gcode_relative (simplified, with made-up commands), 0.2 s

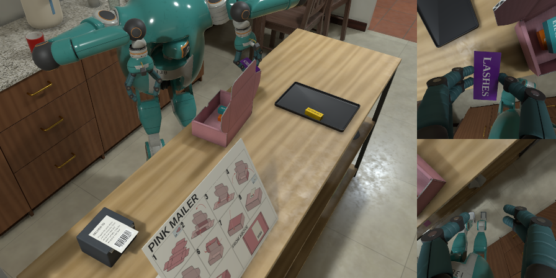R 387 -164 169, 17 -1 -99, 0 -100 1, 60, tips 0 -39 146, 12 38 147, -12 38 147. L 316 277 159, 2 22 -97, 19 -96 -21, 40, tips 0 28 145, 12 -29 146, -12 -29 146. Base. Camera 1531 -335 995, -69 25 -68, 34 94 0

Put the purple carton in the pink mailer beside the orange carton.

T1 G91 G1 X0.0 Y0.0 Z0.0 A0.0 B0.0 C0.0 S60.0
T2 G91 G1 X8.3 Y-43.0 Z-1.2 A-0.3 B-2.0 C6.4 S25.6
